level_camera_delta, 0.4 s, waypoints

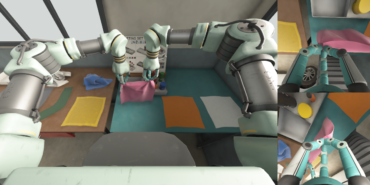R 67 391 439, 0 100 0, 3 0 -100, 0, tips 0 -4 147, 5 3 144, -10 7 147. L -97 407 427, 0 100 0, 85 0 52, 2, tips 0 7 147, 11 -6 147, -6 -4 146. Base. Head 0 50. Camera 652, 0 77 64, 100 0 0

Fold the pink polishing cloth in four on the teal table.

R500527467500500500527t500524483i476486480m529481476 L500526465500500500527t500475483i468518475m529516475 B500500500 E500500
